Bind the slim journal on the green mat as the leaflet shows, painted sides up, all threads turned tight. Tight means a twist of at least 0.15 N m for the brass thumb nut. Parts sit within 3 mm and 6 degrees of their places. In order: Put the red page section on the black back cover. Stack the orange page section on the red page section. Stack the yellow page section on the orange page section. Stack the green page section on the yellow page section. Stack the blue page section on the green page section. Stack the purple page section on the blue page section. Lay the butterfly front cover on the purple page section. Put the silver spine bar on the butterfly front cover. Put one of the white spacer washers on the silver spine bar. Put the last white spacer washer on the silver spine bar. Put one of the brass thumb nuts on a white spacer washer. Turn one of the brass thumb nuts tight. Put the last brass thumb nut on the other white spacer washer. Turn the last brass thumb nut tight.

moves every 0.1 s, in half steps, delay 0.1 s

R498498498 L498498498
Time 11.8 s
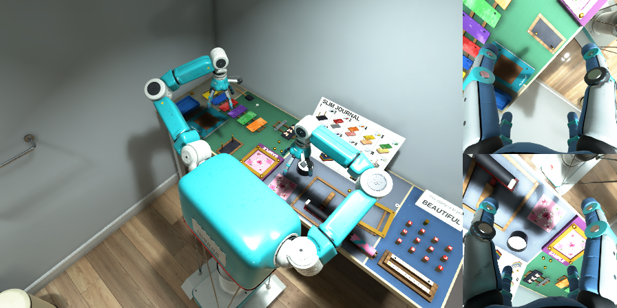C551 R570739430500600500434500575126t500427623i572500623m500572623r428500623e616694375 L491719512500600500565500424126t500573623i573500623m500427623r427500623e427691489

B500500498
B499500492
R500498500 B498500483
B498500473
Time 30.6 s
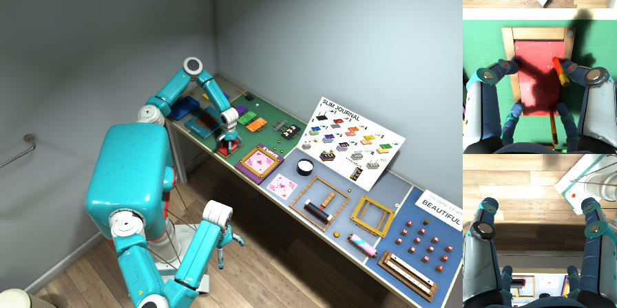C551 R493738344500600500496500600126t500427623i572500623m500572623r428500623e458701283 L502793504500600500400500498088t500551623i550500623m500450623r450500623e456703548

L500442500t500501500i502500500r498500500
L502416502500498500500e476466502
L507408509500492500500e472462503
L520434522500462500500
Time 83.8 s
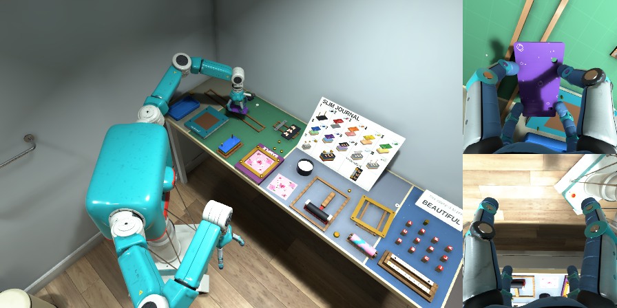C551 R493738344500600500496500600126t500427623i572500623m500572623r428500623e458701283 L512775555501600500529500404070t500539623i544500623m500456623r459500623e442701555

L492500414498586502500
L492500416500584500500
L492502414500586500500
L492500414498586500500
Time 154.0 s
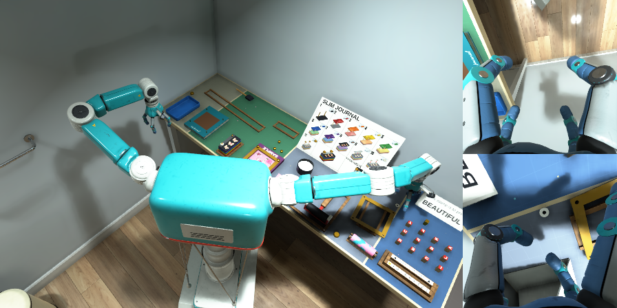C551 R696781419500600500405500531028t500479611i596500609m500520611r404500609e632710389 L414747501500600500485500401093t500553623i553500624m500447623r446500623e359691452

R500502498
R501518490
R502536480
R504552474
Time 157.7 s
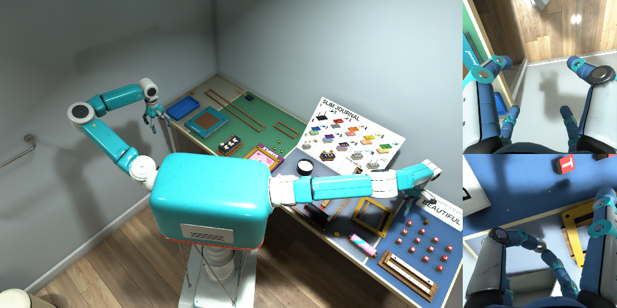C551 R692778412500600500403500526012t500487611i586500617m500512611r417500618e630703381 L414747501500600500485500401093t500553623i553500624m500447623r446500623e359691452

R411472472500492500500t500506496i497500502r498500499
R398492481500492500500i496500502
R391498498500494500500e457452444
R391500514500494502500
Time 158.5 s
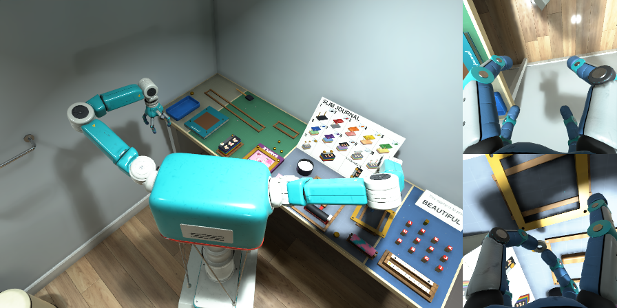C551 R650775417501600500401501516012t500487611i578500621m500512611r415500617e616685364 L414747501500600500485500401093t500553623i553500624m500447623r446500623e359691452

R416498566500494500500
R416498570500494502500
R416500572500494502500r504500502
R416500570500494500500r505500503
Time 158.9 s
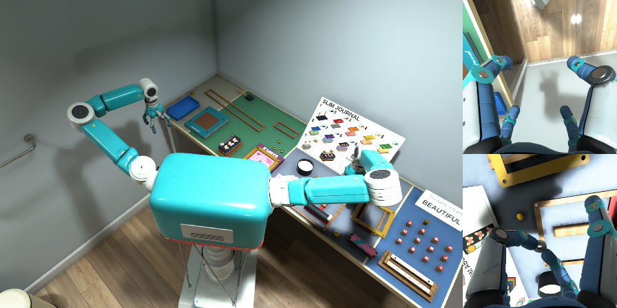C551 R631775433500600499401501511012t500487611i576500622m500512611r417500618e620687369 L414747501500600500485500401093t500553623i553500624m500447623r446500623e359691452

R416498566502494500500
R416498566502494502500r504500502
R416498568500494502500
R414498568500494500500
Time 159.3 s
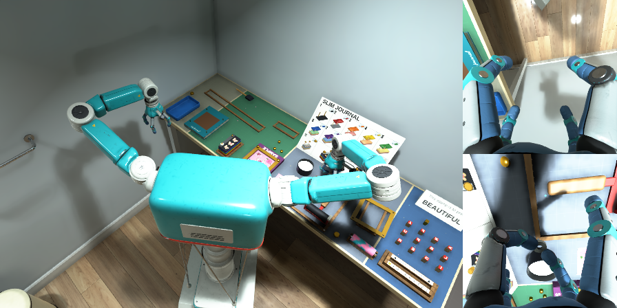C551 R613775447500600500400500506012t500487611i576500622m500512611r422500621e628697381 L414747501500600500485500401093t500553623i553500624m500447623r446500623e359691452

R414498566500494500500
R412498564500494502500r502500500
R411498560500494502500e507568602
R409498559502494500500e494558607
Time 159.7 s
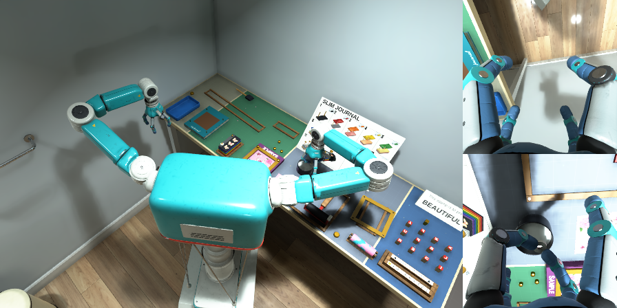C551 R594775462500600499400500502012t500487611i576500622m500512611r425500622e632713401 L414747501500600500485500401093t500553623i553500624m500447623r446500623e359691452

R407498557502494500500
R407500555500494500500
R407500555500494500500
R407498555500494502500
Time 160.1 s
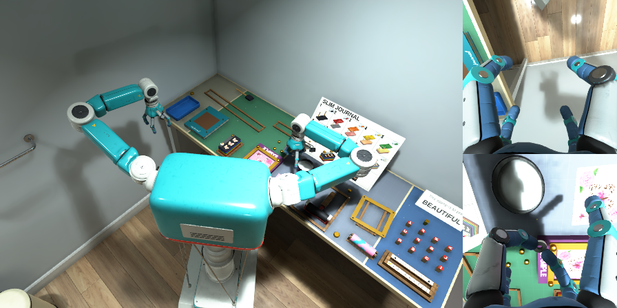C551 R573775474500600500400500497012t500487611i576500622m500512611r425500621e626724425 L414747501500600500485500401093t500553623i553500624m500447623r446500623e359691452

R407498555500494502500
R407498555502494500500
R405498555502494500500
R406500553500494500500
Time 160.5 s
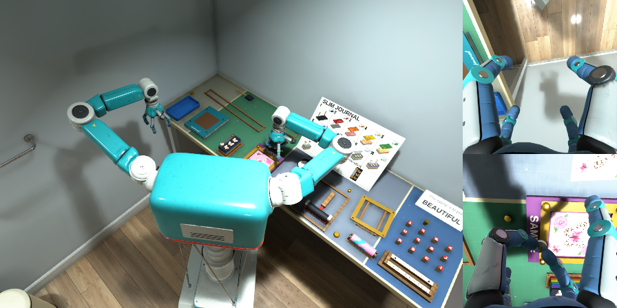C551 R553775487500600500400500493011t500487611i576500622m500512611r425500621e612729445 L414747501500600500485500401093t500553623i553500624m500447623r446500623e359691452

R404502553500492500500
R406502553500494500500
R404502553500494500500
R406502551502494502500
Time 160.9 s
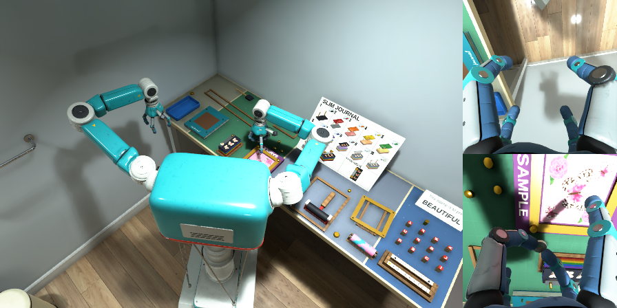C551 R532776498501600499401501488011t500487611i576500622m500512611r425500621e593731460 L414747501500600500485500401093t500553623i553500624m500447623r446500623e359691452

R406502551502494502500
R406502553500494500500e399486537
R404502553500492500500e392488530
R406500553502494500500e389490520
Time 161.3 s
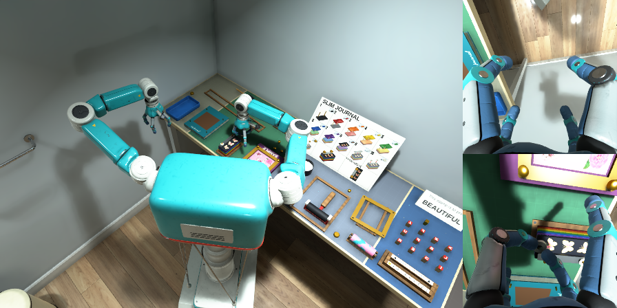C551 R512777510501600499402500483011t500487611i576500622m500512611r425500621e570729469 L414747501500600500485500401093t500553623i553500624m500447623r446500623e359691452

R410502550502494502500
R425502541
R446500529502496500500
R473498515
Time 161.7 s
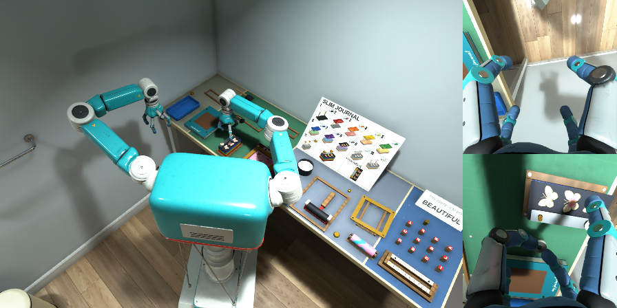C551 R495778519500600500402500479011t500487611i576500622m500512611r425500621e548727470 L414747501500600500485500401093t500553623i553500624m500447623r446500623e359691452

hold
R500498500
Rt500505497m500490493
hold
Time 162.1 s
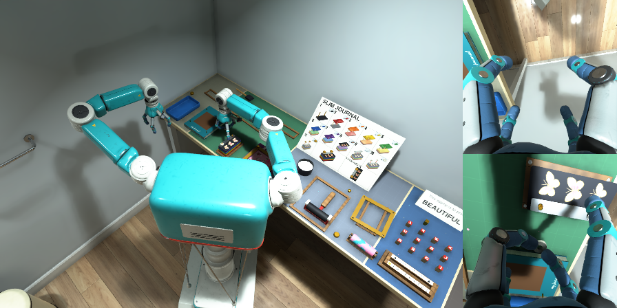C551 R494778520500600500402500479011t500487611i576500622m500512611r425500621e546727470 L414747501500600500485500401093t500553623i553500624m500447623r446500623e359691452

R504496496
R519498486
R534502475
R541502470
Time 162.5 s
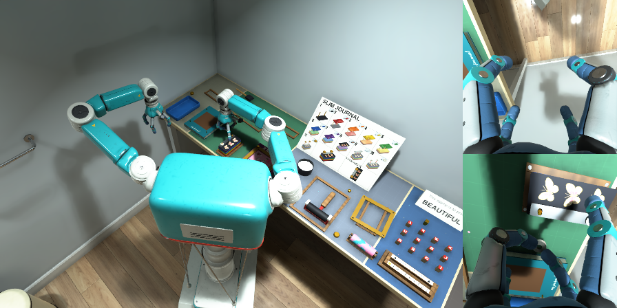C551 R498778518500600500402500479011t500487612i576500622m500512611r425500621e553728470 L414747501500600500485500401093t500553623i553500624m500447623r446500623e359691452

R538502472
R522500482
hold
hold
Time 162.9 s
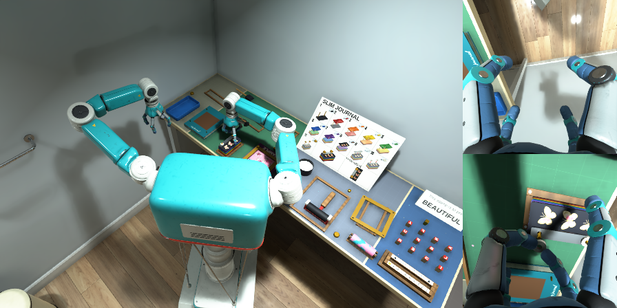C551 R503779514500600500402500479011t500487612i576500622m500512611r425500621e561730470 L414747501500600500485500401093t500553623i553500624m500447623r446500623e359691452

hold
hold
R500508500
R498518500
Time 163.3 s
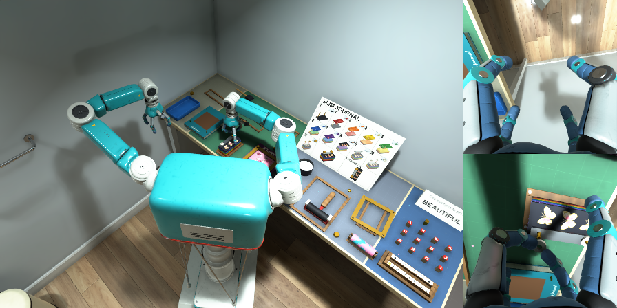C551 R503780514500600500402500479011t500487612i576500622m500512611r425500621e561731470 L414747501500600500485500401093t500553623i553500624m500447623r446500623e359691452

R500518498
R500510498
R500506498
R500504498
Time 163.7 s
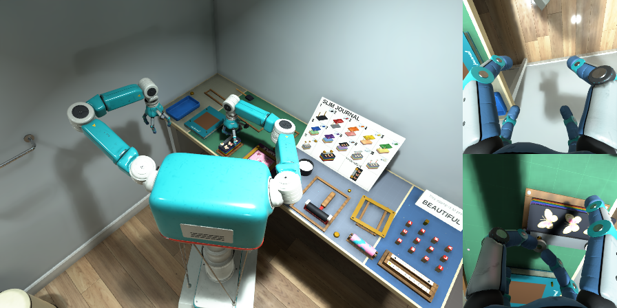C551 R503783514500600500402500479011t500487612i576500622m500512611r425500621e560732470 L414747501500600500485500401093t500553623i553500624m500447623r446500623e359691452

R500504498
R500504500
Rt500506495m500492494
hold
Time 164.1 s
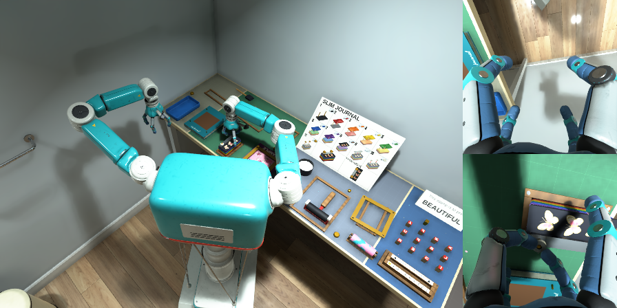C551 R503785514500600500402500479011t500487612i576500622m500512611r425500621e560733470 L414747501500600500485500401093t500553623i553500624m500447623r446500623e359691452

hold
R500500498
R500502498
R502504500
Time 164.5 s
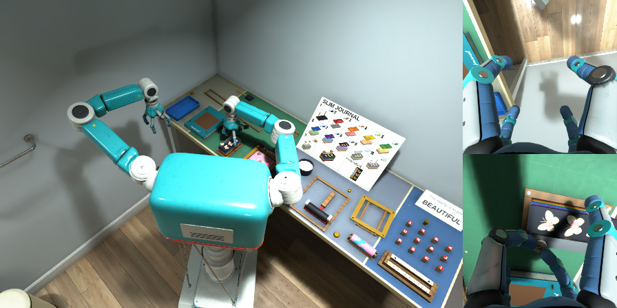C551 R503785514500600500402500479011t500487611i576500622m500512611r425500621e560733469 L414747501500600500485500401093t500553623i553500624m500447623r446500623e359691452

R502504500
R500502498
R496500496
R498500496
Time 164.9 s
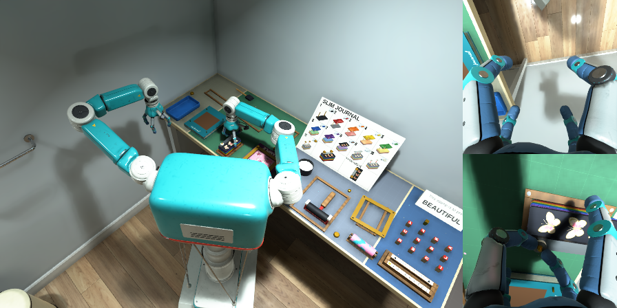C551 R503786514500600500402500479012t500487611i576500622m500512611r425500621e560734469 L414747501500600500485500401093t500553623i553500624m500447623r446500623e359691452

R504500496
R502500498
R498500502
R498498498
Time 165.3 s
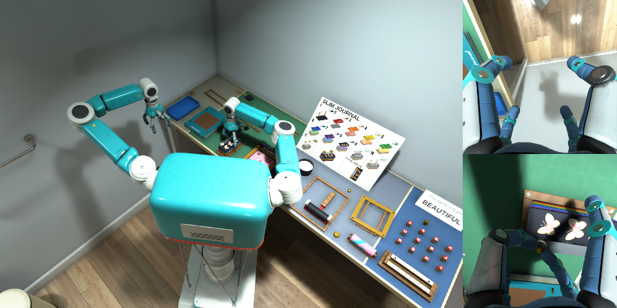C551 R503787514500600500402500479012t500487611i576500622m500512611r425500621e560734469 L414747501500600500485500401093t500553623i553500624m500447623r446500623e359691452

R499498494
R502500498
R502500502
R500500500
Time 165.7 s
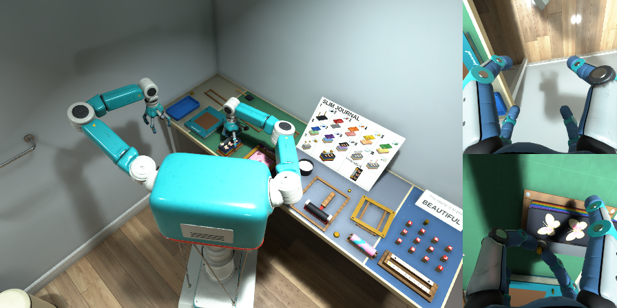C551 R503787514500600500402500479012t500487611i576500622m500512611r425500621e560735469 L414747501500600500485500401093t500553623i553500624m500447623r446500623e359691452

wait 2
Rt500503498m500496497
R500498498t500500501m500499500
R500496498t500498500m500501500
Rt500497500m500503500
R500494498t500495500m500505500
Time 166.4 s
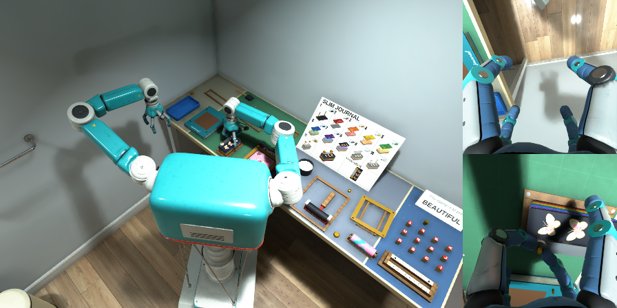C551 R503787514500600500402500479013t500486611i576500622m500512611r425500621e560735469 L414747501500600500485500401093t500553623i553500624m500447623r446500623e359691452

R500488498t500494500i509500495m500508500r491500496
R500466498i514500492r485500492
R500444498i514500492e502466504
R500436498i510500494r489500493e500462504
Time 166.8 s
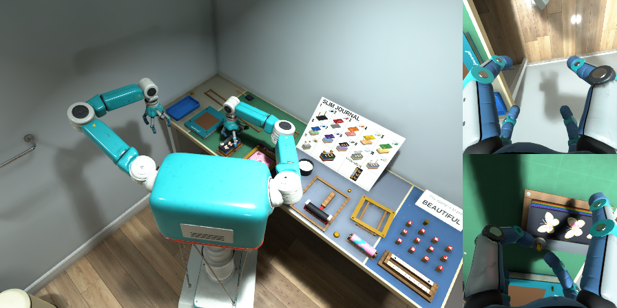C551 R503783514500600500402500479026t500480611i585500617m500519611r415500617e561731470 L414747501500600500485500401093t500553623i553500624m500447623r446500623e359691452

R500444498i508500494r492500494e498470502
R498466498500500502500r494500495e502484500
R500486498i503500497
Rr497500497
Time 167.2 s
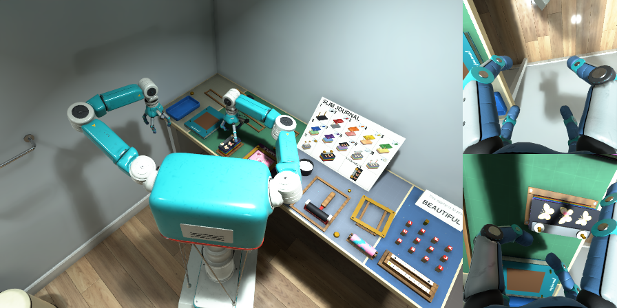C551 R503774514500600500402500479028t500479611i594500611m500521611r406500611e561727470 L414747501500600500485500401093t500553623i553500624m500447623r446500623e359691452

Ri503500497
Rm500500501
Rt500494505i501500499m500506505r501500500
Rt500478513i493500505m500522513r508500506
Rt500462513i484500510m500536513r516500510
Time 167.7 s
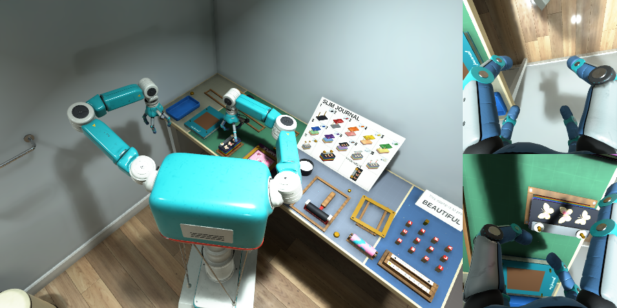C551 R503773514500600500402500479042t500472617i591500613m500528617r410500614e561727470 L414747501500600500485500401093t500553623i553500624m500447623r446500623e359691452

Rt500459506i482500510m500541507r517500509
Rt500469500i488500506m500533500r512500505
Ri495500501
Ri500500499r501500499
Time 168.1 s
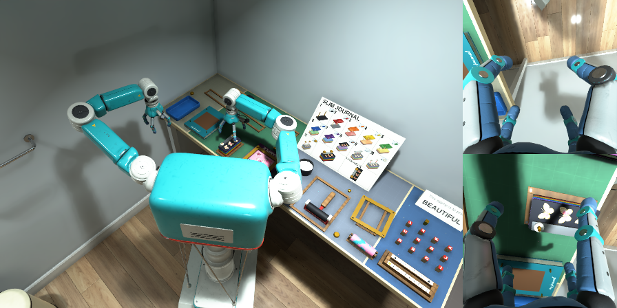C551 R503773514500600500402500479126t500429624i570500626m500570624r429500624e561727470 L414747501500600500485500401093t500553623i553500624m500447623r446500623e359691452

Rt500498499i503500498
R504496498t500504499i499500497m500497499r503500499
R521496488500496500500t500512500i492500497m500489500r512500500
R544498478500492500500t500512500m500489500
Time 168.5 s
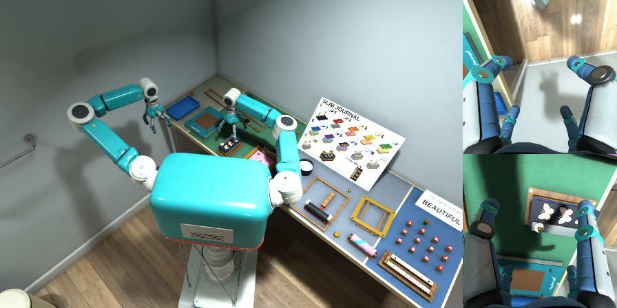C551 R505773513500600500403500478121t500433623i565500626m500567624r433500624e563727470 L414747501500600500485500401093t500553623i553500624m500447623r446500623e359691452

R569498467500488500500t500510500i495500498m500489500r511500500
R584498458500486500500t500507500i492500499m500489500r511500500
R590498453500484500500t500505500i490500500m500489500r511500500
R592498453498484498500t500505500i490500500m500489500r511500500
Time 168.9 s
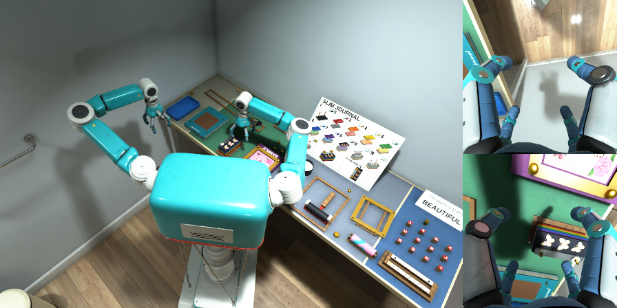C551 R522774505499600501405500468096t500444624i555500624m500553624r447500624e582729465 L414747501500600500485500401093t500553623i553500624m500447623r446500623e359691452

R590498455498484498500t500506500i489500500m500489500r511500500
R590500455500482500500t500507500i489500500m500489500r511500500e588496452
R590500455500482500500t500508500i489500500m500489500r512500500
R590498455500484500500t500508500i488500500m500488500r512500500
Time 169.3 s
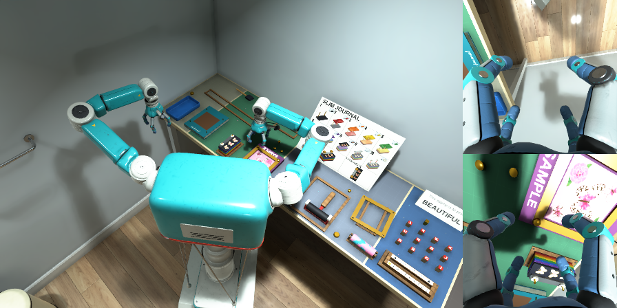C551 R542774496500600500410500456075t500452624i542500624m500541624r460500624e602729455 L414747501500600500485500401093t500553623i553500624m500447623r446500623e359691452

R590498455500484500500t500508500i488500500m500487500r512500500
R590498455498484498500t500510499i487500499m500488499r511500499
R590498455498484498500t500512499i494500499m500494499r506500499
R592498455500484500500t500512500i494500500m500495500r505500500
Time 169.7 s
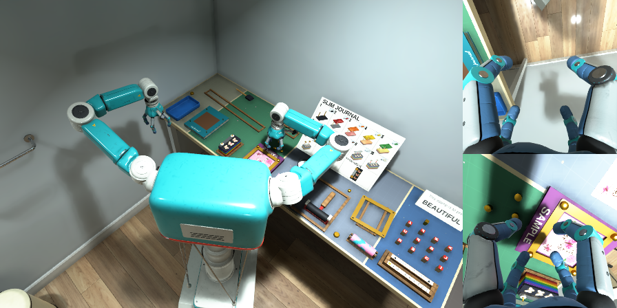C551 R561774486500600500416500445050t500464623i529500623m500528623r472500623e617727440 L414747501500600500485500401093t500553623i553500624m500447623r446500623e359691452

R592498455500484500500t500506500i499500500m500499500r501500500
R586498456500484500500t500502499i492500498m500492498r508500498
R567498466500486500500t500503500i497500500m500499500r501500500
R550498475500490500500t500503499i497500499m500497499r503500499
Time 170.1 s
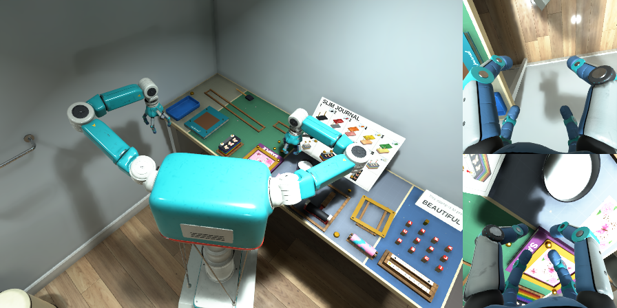C551 R580774477499600500423500436039t500471623i524500622m500523622r477500622e627723422 L414747501500600500485500401093t500553623i553500624m500447623r446500623e359691452

R527498487t500506499i494500498m500494498r506500498
Rt500499500i500500501m500501500r499500500
R500496498t500502499i496500499m500497499r503500499
Rt500500501i504500502m500504502r495500502
Rt500502500i498500499m500498500r501500500
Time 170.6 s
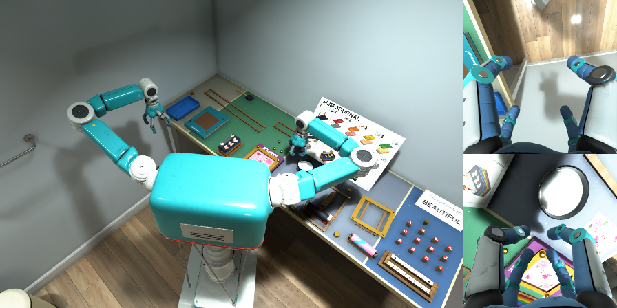C551 R583774476500600500424500435034t500474622i522500622m500522622r479500622e629722419 L414747501500600500485500401093t500553623i553500624m500447623r446500623e359691452

Rt500505499i493500498m500493498r506500498 B500500505
Rt500500501i503500501m500503501r497500501 B500500513
Ri505500501 B500500525
R498498498 L498496496 B500501535
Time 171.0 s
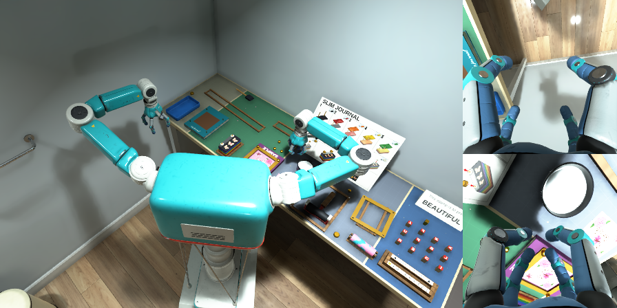C551 R580774479500600500427500432033t500476623i522500623m500522623r477500623e628722424 L411747498500600500489500401093t500553623i553500624m500447623r446500623e358691448

Rt500499500 B500502543
R498498502m500501500r499500500 B500503550
L498500500 B500504558
L498498498 B500506565
